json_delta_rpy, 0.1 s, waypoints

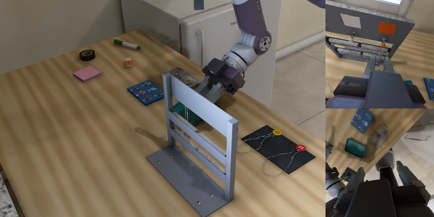R 413 27 292, 0 0 -100, 0 -100 0, 94. L 416 362 142, 67 55 -50, 63 -78 -1, 26. Camera 396 1153 696, 11 -81 -58, -99 -9 -7

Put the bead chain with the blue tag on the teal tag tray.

{"right": {"position": {"x": 0.0, "y": 0.4, "z": -0.3}}, "left": {"position": {"x": 9.7, "y": 7.2, "z": -0.1}, "rotation": {"roll": -0.2, "pitch": 0.5, "yaw": 0.0}, "grip": 0.25}}
